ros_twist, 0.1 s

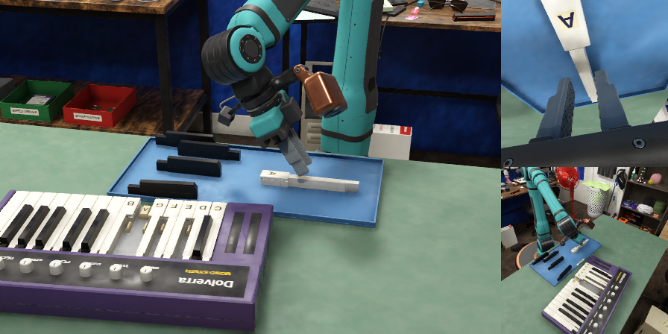R 479 30 49, -8 52 -85, -99 -14 1, 22. Camera 1556 345 660, -82 -31 -48, -35 94 -1

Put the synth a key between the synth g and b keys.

twist: {linear: {x: -0.002, y: 0.025, z: -0.032}, angular: {x: 0.00, y: 0.00, z: 0.00}}
gripper: {position: 0.022}
